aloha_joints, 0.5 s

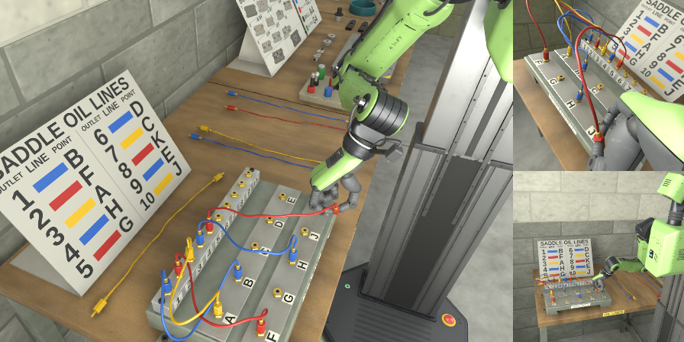R joints -26 25 140 -101 85, 287 -264 125, 5 27 -96, 37 -90 -23, 2, tips 18 34 106, 19 58 108, 7 44 63, -10 42 56. Torso joints 868. Base. Camera 860 -228 706, -71 -26 -65, -36 93 3
[-0.456, 0.435, 2.452, -1.758, 1.486, 0.02, 0.018, 0.034, 0.106, 0.019, 0.058, 0.108, 0.007, 0.044, 0.063, -0.010, 0.042, 0.056, 0.868, 0.000, 0.000, 0.000]

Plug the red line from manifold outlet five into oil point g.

[-0.271, 0.368, 2.345, -1.420, 1.535, 0.00, 0.020, 0.053, 0.095, 0.022, 0.039, 0.095, 0.007, 0.044, 0.063, -0.010, 0.042, 0.056, 0.868, 0.000, 0.000, 0.000]
